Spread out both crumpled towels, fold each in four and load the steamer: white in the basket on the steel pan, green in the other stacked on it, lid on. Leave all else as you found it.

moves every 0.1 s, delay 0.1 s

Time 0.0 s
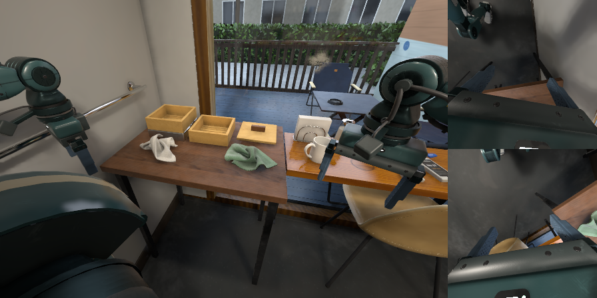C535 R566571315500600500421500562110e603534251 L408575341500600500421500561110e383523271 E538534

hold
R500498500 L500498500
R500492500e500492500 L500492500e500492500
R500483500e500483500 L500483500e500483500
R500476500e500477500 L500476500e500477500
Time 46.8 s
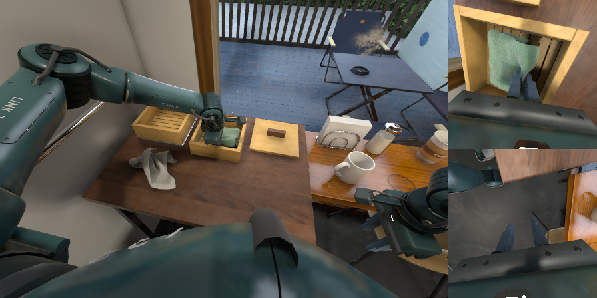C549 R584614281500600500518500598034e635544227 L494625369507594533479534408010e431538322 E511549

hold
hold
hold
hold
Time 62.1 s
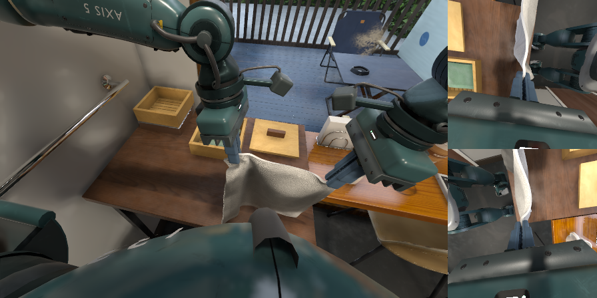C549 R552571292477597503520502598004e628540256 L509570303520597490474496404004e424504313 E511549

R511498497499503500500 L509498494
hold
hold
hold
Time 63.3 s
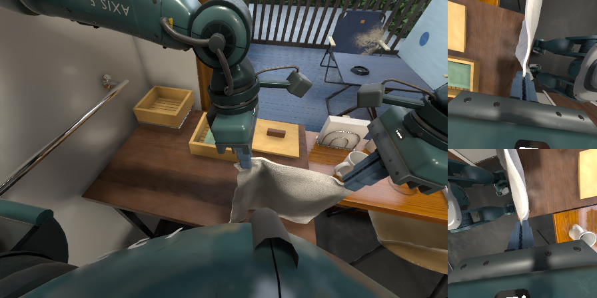C549 R555571291477597503523503597004e630539252 L511570302521597492477497403004e426502312 E511549

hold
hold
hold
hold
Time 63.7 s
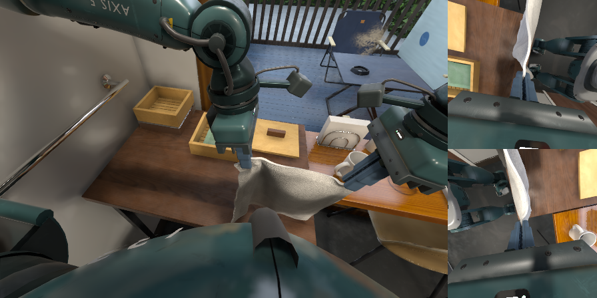C549 R555571291477597503523503597004e630539252 L511570302521597492477497403004e426502312 E511549

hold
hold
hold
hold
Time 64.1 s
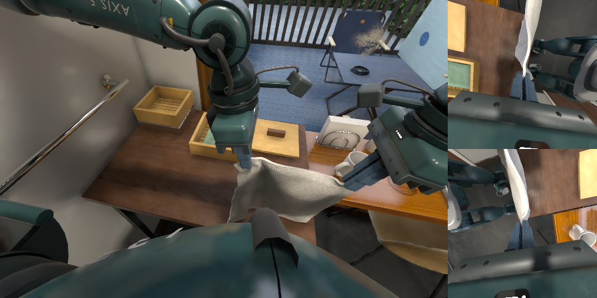C549 R555571291477597503523503597004e630539252 L511570302521597492477497403004e426502312 E511549

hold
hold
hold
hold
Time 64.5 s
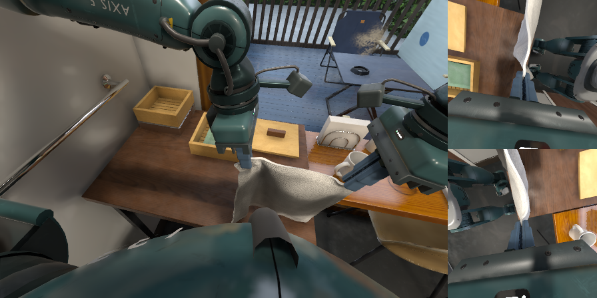C549 R555571291477597503523503597004e630539252 L511570302521597492477497403004e426502312 E511549

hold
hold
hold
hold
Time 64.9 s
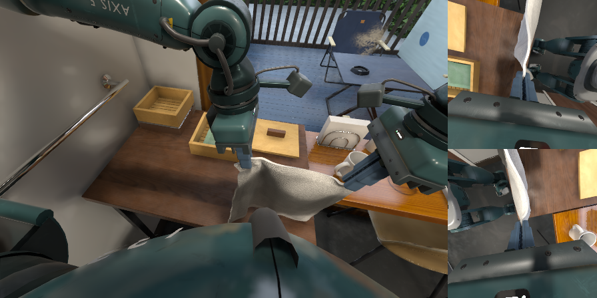C549 R555571291477597503523503597004e630539252 L511570302521597492477497403004e426502312 E511549

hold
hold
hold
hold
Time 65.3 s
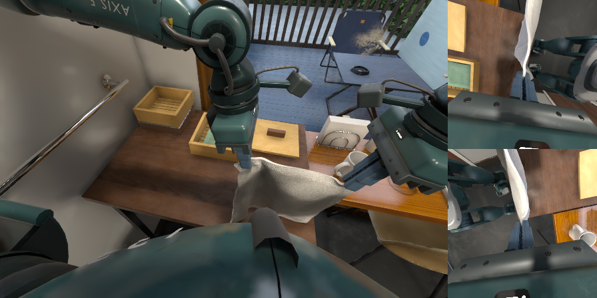C549 R555571291477597503523503597004e630539252 L511570302521597492477497403004e426502312 E511549

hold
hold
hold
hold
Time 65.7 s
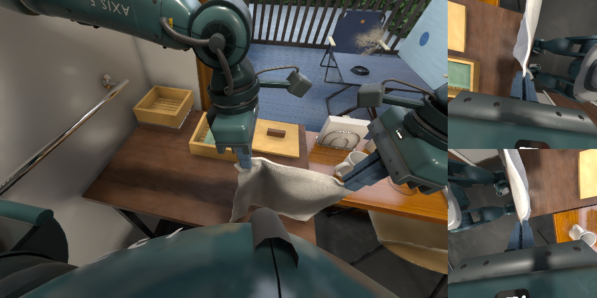C549 R555571291477597503523503597004e630539252 L511570302521597492477497403004e426502312 E511549

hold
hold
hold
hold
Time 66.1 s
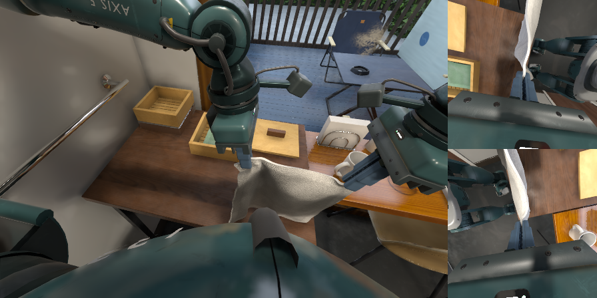C549 R555571291477597503523503597004e630539252 L511570302521597492477497403004e426502312 E511549

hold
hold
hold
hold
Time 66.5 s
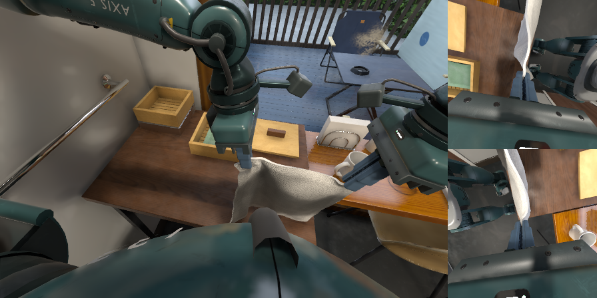C549 R555571291477597503523503597004e630539252 L511570302521597492477497403004e426502312 E511549

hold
R500500495498500500500 L498500495498499501500
R499500488495500499500 L496500489495499502500
R498501478490499499500 L493501479491500503500
R497502470486499500500 L491501470488501505500
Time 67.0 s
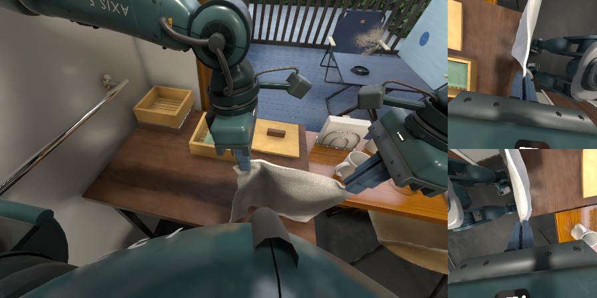C549 R555571289477597500523506597004e630539252 L510570300520597489478493403004e426503312 E511549

R497503464483499500500 L489503465486501506500
R497507464483499500500 L488507465485501507500
R498518471486499501500 L490518472487501507500e508510507
R499530481490500501500 L493530482491501507500
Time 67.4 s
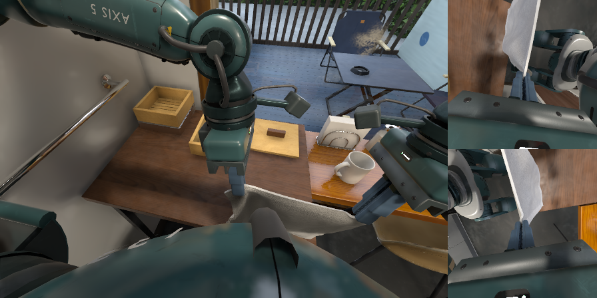C549 R554573274478594476521529593004e630541251 L506572285511594468478471407004e428507315 E511549

R501543492495500501500 L498543492496501505500
R501551502500501501500 L500551501501501504500
R503553513508501501500 L503554513509502503500
R506551523515501500500 L506551524516502503500
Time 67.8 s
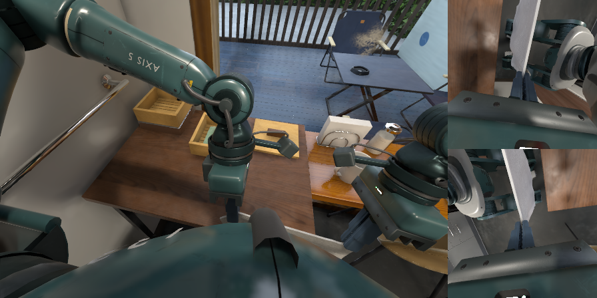C549 R554592271476593471521534592004e631549246 L505591282503593465479466408004e437514319 E511549

R509543534517500499500 L509543535517502503500e532501502
R511535543516500499500 L510536543515501503500
R512528550512500499500e496508508 L511528550512501502500
R512523552510500499500e495506513 L512524552510501501500
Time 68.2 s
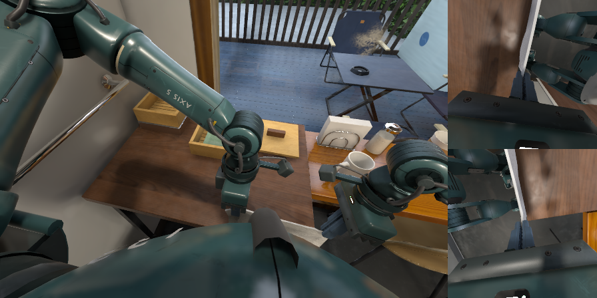C549 R557607284476597490522516596004e631553245 L508607295498599484478484404004e446515320 E511549

R512521554511500499500 L513522553511500500500
R513521554513501498500 L513522553513500499500
R513521554515500498500 L513522553515500498500
R512520553516500497500 L513522553516500498500
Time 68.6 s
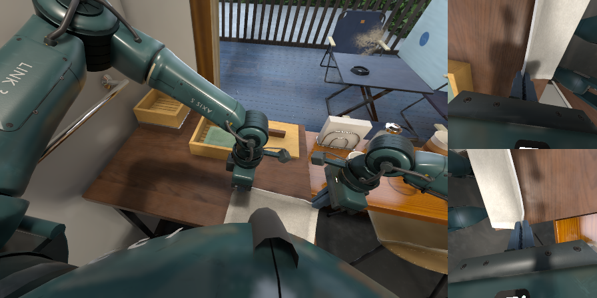C549 R562617305478597504522501598004e628557250 L513617317497600500478499402004e452521321 E511549

R512519550513500497500 L512521549513500498500
R511518545510500498500 L511519544509500498500
R509516540507500499500 L510517539506500498500e504524502
R508514535e489506517 L509516534504500498500e503525502
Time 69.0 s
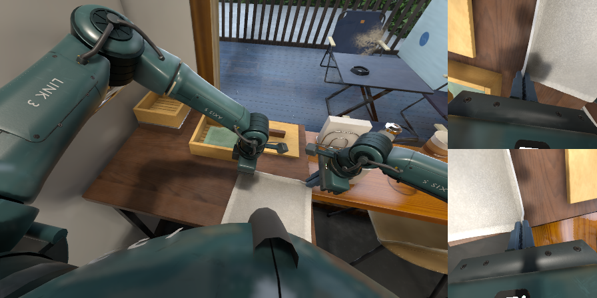C549 R567626325481596521521483596004e624561256 L517626338499599517478517404004e458527322 E511549

R506510529503500499500 L507512527503500499500e505521501
R505507522502500499527 L505508520502500499527e504513500
R503505511 L503504511e504507500
hold
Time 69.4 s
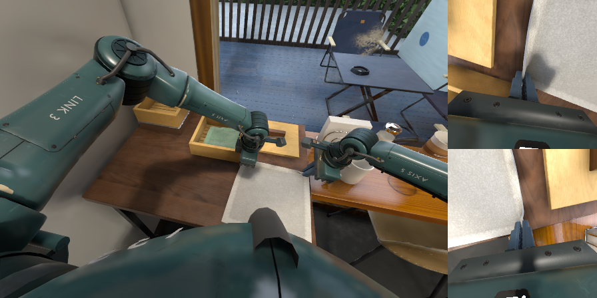C549 R569631337482595525521479595006e620564262 L520631349501598521478521405010e459536322 E511549

hold
hold
hold
hold
